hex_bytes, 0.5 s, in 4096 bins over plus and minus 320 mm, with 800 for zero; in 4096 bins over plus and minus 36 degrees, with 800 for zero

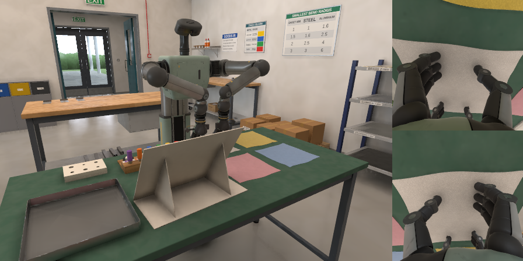R 21 515 1326, -1 100 3, -51 -3 86, 64, tips 0 -42 145, 23 40 147, 0 40 146, -23 40 147. L 161 517 1407, -1 100 2, 50 2 -86, 65, tips 0 42 145, 23 -41 147, 0 -41 147, -23 -41 147. Base. Camera 537, 0 30 95, 100 0 0

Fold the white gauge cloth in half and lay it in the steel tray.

8017FF81F8008008007F68008097FE8008008008008008008008008008027FD81B8008008007F58007F77FF800808800800807801800807801800800800
